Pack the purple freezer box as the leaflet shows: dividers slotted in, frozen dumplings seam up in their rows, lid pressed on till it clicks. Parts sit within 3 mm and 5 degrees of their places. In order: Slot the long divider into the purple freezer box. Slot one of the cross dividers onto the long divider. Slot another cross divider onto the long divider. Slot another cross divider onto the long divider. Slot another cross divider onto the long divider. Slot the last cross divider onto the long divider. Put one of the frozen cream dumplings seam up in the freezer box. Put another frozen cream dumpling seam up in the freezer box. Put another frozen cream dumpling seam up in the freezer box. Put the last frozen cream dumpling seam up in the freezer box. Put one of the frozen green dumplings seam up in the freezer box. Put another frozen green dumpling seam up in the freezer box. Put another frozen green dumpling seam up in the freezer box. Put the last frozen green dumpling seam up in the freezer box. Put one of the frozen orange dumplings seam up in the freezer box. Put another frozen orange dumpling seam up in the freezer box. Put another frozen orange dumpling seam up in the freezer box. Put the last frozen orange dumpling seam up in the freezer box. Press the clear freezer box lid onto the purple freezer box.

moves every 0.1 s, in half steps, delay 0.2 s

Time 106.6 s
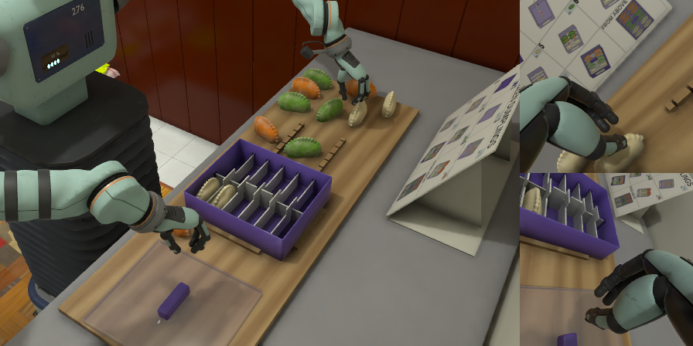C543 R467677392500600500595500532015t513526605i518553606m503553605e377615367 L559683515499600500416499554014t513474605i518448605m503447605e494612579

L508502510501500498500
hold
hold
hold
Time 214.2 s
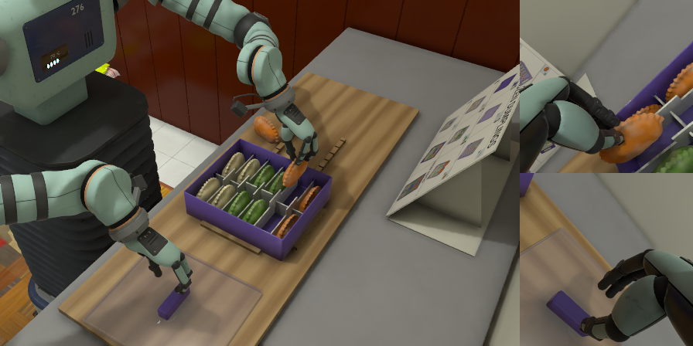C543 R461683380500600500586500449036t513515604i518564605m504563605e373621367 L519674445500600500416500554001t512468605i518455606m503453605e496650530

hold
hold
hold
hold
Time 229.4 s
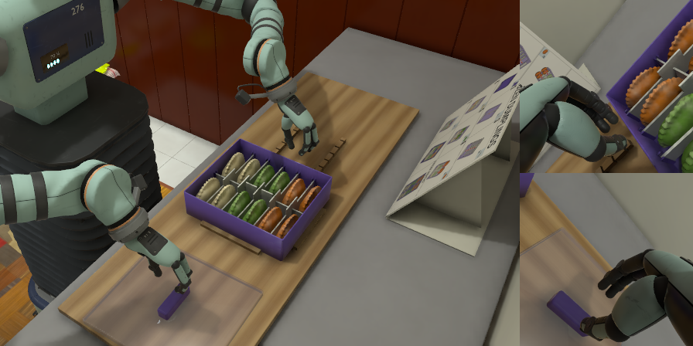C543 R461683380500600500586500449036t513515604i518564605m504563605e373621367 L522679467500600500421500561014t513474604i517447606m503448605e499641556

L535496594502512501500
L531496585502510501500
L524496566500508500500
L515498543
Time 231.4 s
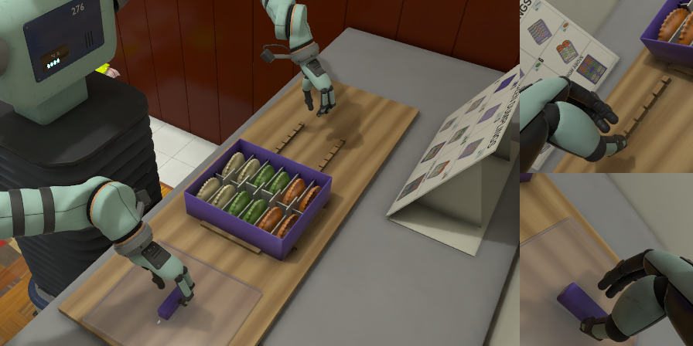C543 R462695380500600500586500449035t513516604i518563605m504563605e375628367 L533677493500600500428500570014t513474604i517447606m503448605e492631580

R498512501t500505500i500495500m500495500
Rt500504500i500495500m500495500
Rt500504500i500495500m500495500
Rt500504500i500494500m499500500
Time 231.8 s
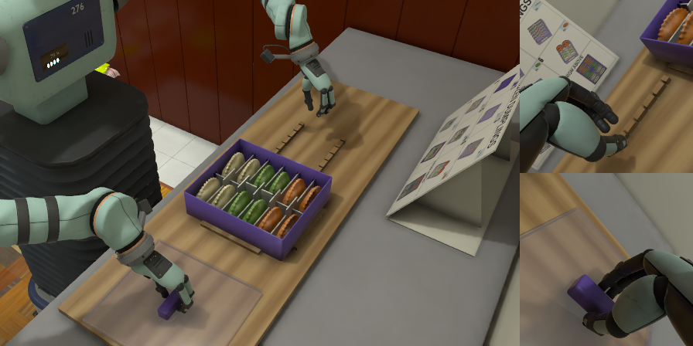C543 R462698380500600500586500449022t513522605i518557605m504557605e375629368 L533677493500600500428500570014t513474604i517447606m503448605e492631580

Rt500501500i500499500m500499500
R498502501t501510497i499493498m500496499
Rt502521492i499486495m500492497
Rt503527489i499481493m500490496
R500500500i499482493
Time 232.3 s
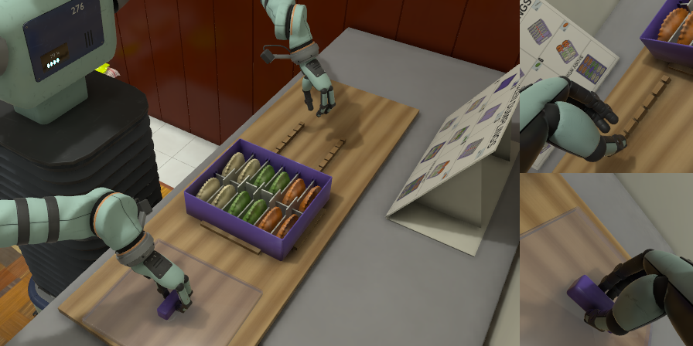C543 R462698380500600500586500449016t513526604i518554605m503555605e375630368 L533677493500600500428500570014t513474604i517447606m503448605e492631580

R500488500i499481492m500489496
R499472502t503526489
R502446509m501490496
R509424519
R524426542502500501500
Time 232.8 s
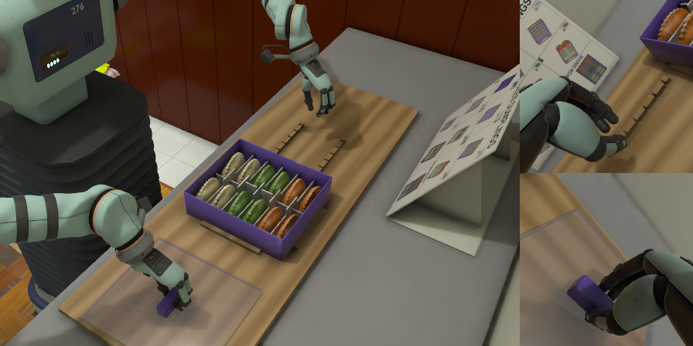C543 R462693380500600500586500449016t513525604i518553605m503554605e375626367 L533677493500600500428500570014t513474604i517447606m503448605e492631580

R538440566
R549464581502502501500
R554486591e588500526
R555498595
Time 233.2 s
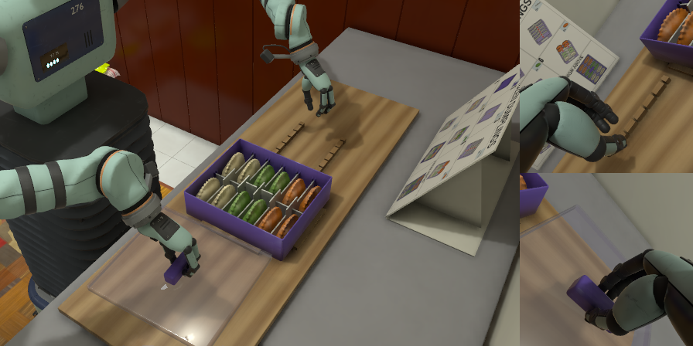C543 R470678393500600501585501448016t513525604i518553605m504554605e385622369 L533677493500600500428500570014t513474604i517447606m503448605e492631580

R555500595500502500500
R553500595502502501500
R553500595
R554500593
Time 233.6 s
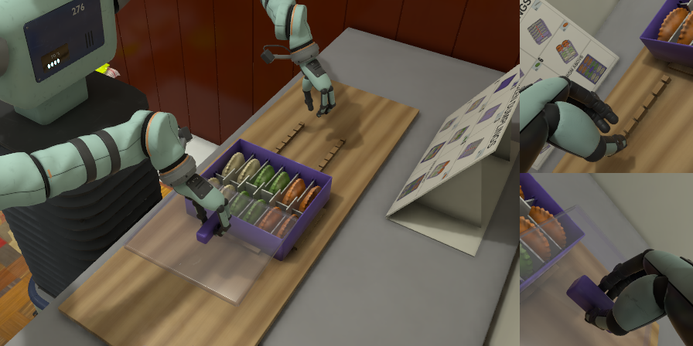C543 R483678414499600502585502447016t513525604i518553605m504554605e406624378 L533677493500600500428500570014t513474604i517447606m503448605e492631580

R554500591501502498500
R551502588502502499500
R544502578
R531504556
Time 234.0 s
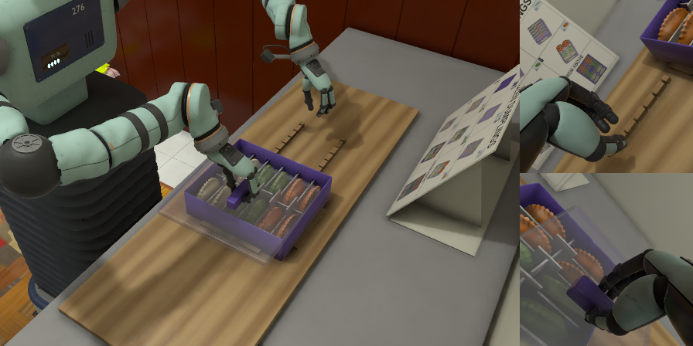C543 R494678432499600502584502446016t513525604i518553605m504554605e422626393 L533677493500600500428500570014t513474604i517447606m503448605e492631580

R518502534
R507502512
R499500502
hold
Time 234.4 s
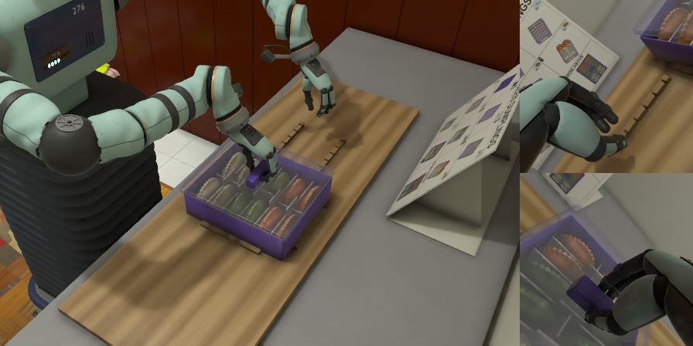C543 R500679443499600503584502446016t513525604i518553605m504554605e428627401 L533677493500600500428500570014t513474604i517447606m503448605e492631580

hold
R497500497499502502500
R497502495501504502500
R497506497
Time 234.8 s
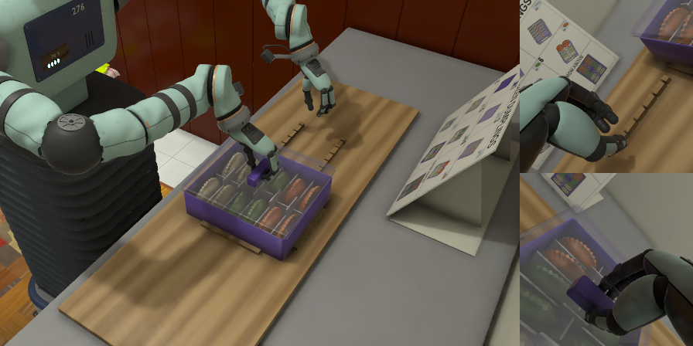C543 R500679443499600503584503446016t513525604i518553605m504554605e428627401 L533677493500600500428500570014t513474604i517447606m503448605e492631580

R497510497
R498510499
R497508503
R497506505
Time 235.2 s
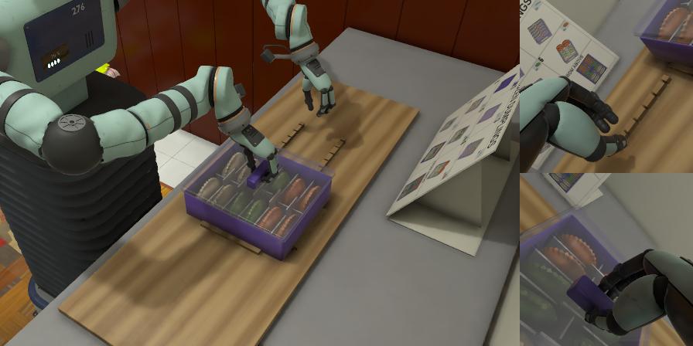C543 R500680442498600503583503445016t513525604i518553605m504554605e428628401 L533677493500600500428500570014t513474604i517447606m503448605e492631580

R497506503498500499500
R498508501496500499500
R498508501496500499500
R496506499
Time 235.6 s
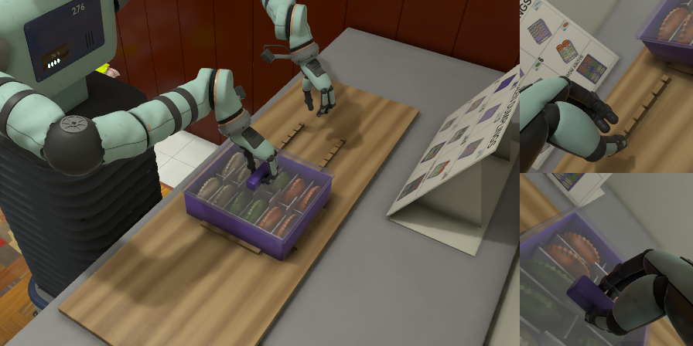C543 R500682443498600502583503445016t513525604i518553605m504554605e428629402 L533677493500600500428500570014t513474604i517447606m503448605e492631580

R497504497498500499500
Rt504527488i498483493
R498502499
hold
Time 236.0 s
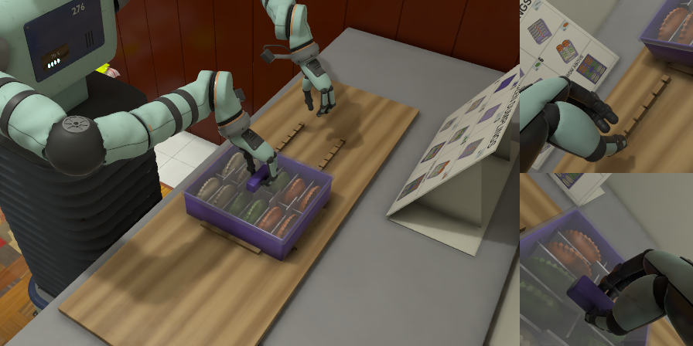C543 R500683443498600501583502445016t513525604i518553605m504554605e429629402 L533677493500600500428500570014t513474604i517447606m503448605e492631580

hold
R497506497
R497512497
R496516499
R496522499
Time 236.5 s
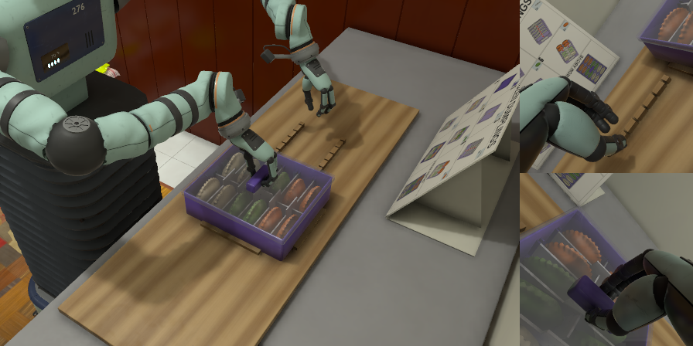C543 R500683443499600500583501445016t513525604i516553605m504554605e429629402 L533677493500600500428500570014t513474604i517447606m503448605e492631580

R497526497
R497528497t503527489
R497528497
R497528497
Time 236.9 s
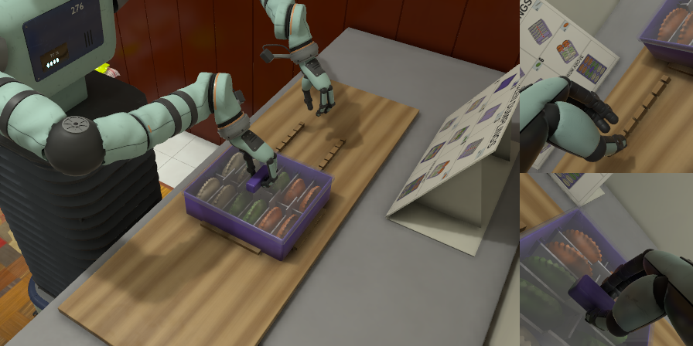C543 R500684443499600500583501445016t513525604i516553605m504553604e429630403 L532677493500600500428501570014t513474604i517447606m503448605e492631580

hold
R497526497
R497518497
R497510497
R497504497e501492498
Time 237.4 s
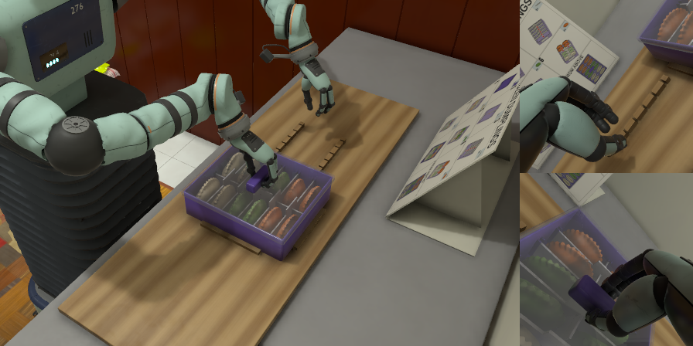C543 R500684443499600500583501445016t513524604i516553604m504553604e429630403 L532677493500600500428500570014t513474604i517447606m503448605e492631580

R497498497
R497496497
R497494497
hold
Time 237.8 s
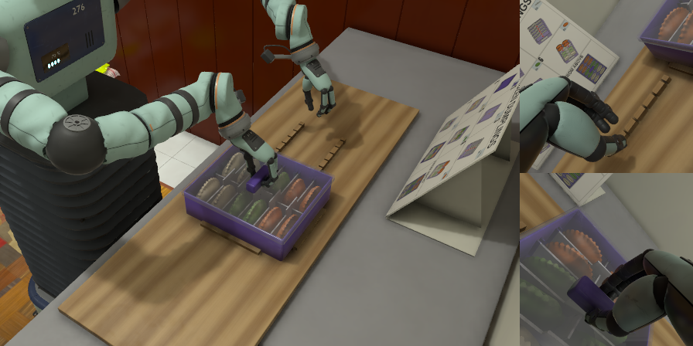C543 R500683443498600501583502445016t513524604i516553604m504553605e429629402 L533677493500600500428500570014t513474604i517447606m503448605e492631580

hold
R497498497
R497500497t502521492i501487495m500493497
Rt501507498i500495499m500498499
R497500497t500499500i500501500m500501500
Rt500499500i499501500m500501500
R496502499t500499500i499502500m500502500
Rt500498500i499502500m500502500
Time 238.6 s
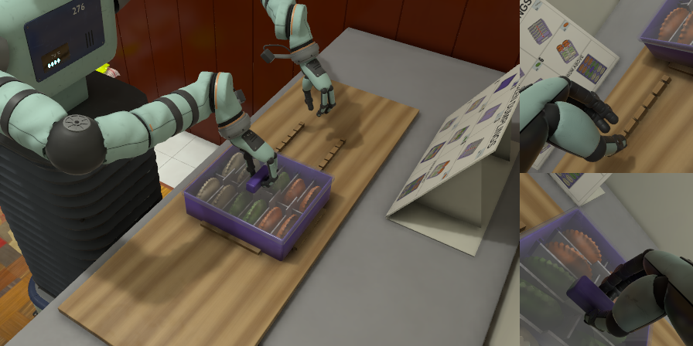C543 R500683443499600500583501445019t513522604i517554605m504555605e429629402 L533677493500600500428500570014t513474604i517447606m503448605e492631580

Rt499494500i500506500m500506500
Ri501507500
Rt500496500i502504500
Rt500499500
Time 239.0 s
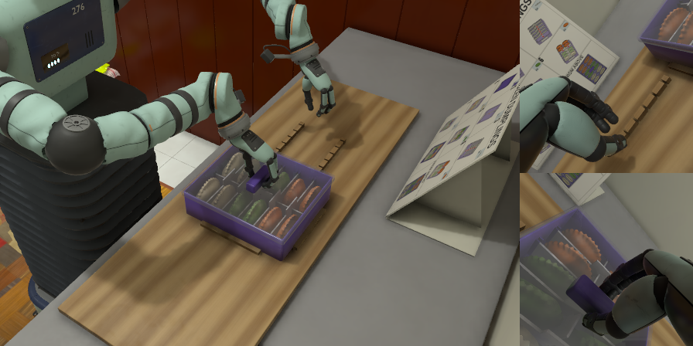C543 R500683443498600500583502445031t512517605i516561605m504560605e429629402 L533677493500600500428500570014t513474604i517447606m503448605e492631580

R498498499t500499500i501502500m500503500 Lt500503500i500497500m500497500
R498488499t500493500i500508500m500508500 Lt500509500i500492500m500491500
R496474499t500489500i500512500m500512500 Lt500514500i500487500m500486500
R487450494 Lt500515500i500485500m501485500
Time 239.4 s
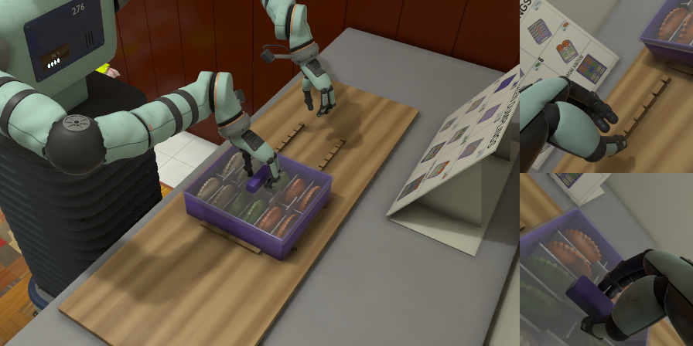C543 R500682443499600500583501445036t512515605i518564605m504564605e429628402 L533677493500600500428500570020t513477604i518444606m503445605e492631580

R474430487 Lt500511500
R452432471
R431440457 Lm500498500
R418448449
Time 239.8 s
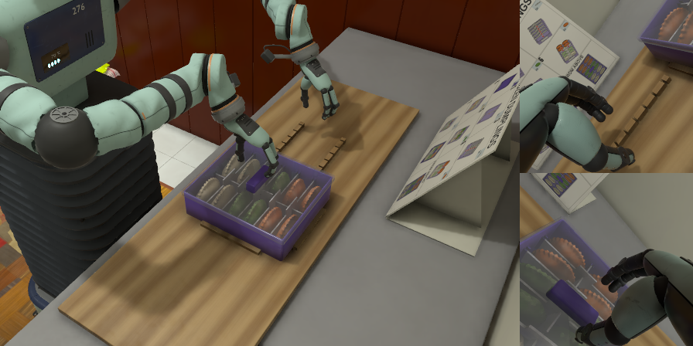C543 R495669439499600500583501445055t512506605i518573605m504573605e425620396 L533677493500600500428500570048t513491604i518430606m504430605e492631580

R415456446
R420460450
R429464456
R448474470
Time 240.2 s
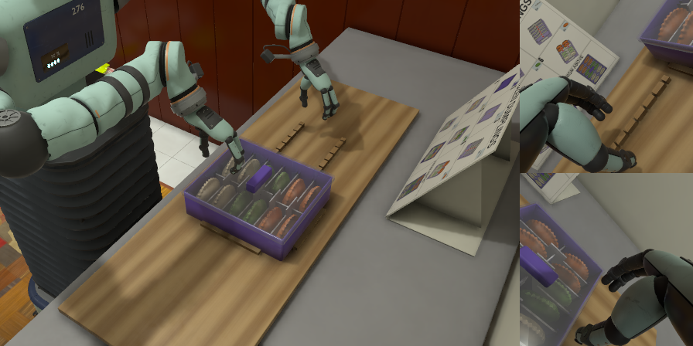C543 R477659428500600501583501445055t512505605i518573605m504573605e412612382 L533677493500600500428500570050t513492604i518429606m504430605e492631580

R468486481
R484494492
hold
hold
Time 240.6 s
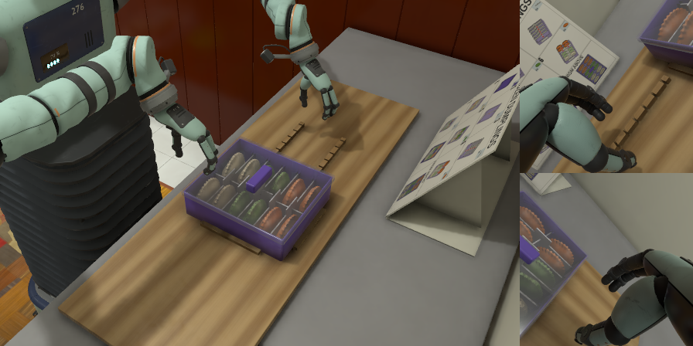C543 R470654424499600501583501445055t512505605i518573605m504573605e405608377 L533677493500600500428500570050t513492604i518429606m504430605e492631580

hold
hold
hold
hold
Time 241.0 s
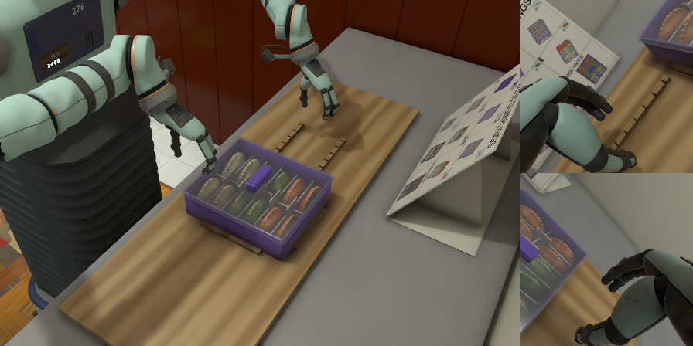C543 R470654424498600501583502445055t512505605i518573605m504573605e405608377 L533677493500600500428500570050t513492604i518429606m504430605e492631580

hold
hold
hold
hold
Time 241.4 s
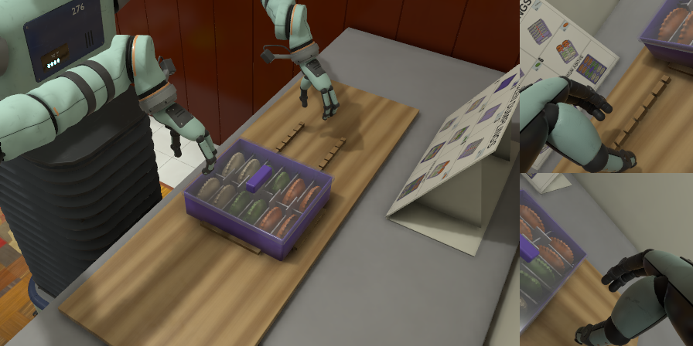C543 R470654424498600500583502445055t512505605i518573605m504573605e405608377 L533677493500600500428500570050t513492604i518429606m504430605e492631580

done
